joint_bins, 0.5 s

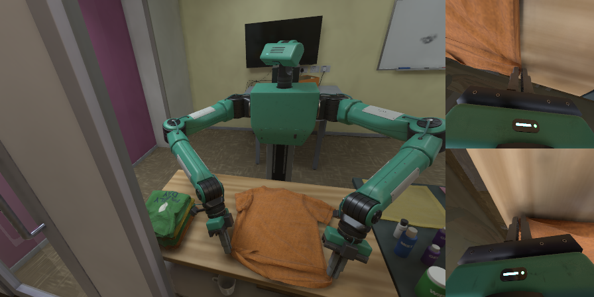R joints 89 34 -103 81 -90 47 -47, 750 -139 824, 35 35 -87, -93 0 -37, 6. L joints 95 35 -111 81 -89 47 45, 757 182 827, 37 -24 -90, 9 97 -23, 6. Torso joints 542. Base. Camera 1184 15 1458, -83 -28 -48, -28 96 -7

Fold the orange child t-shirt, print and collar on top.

128 128 128 128 128 128 128 32 128 128 128 128 128 128 128 31 128 128 128 128
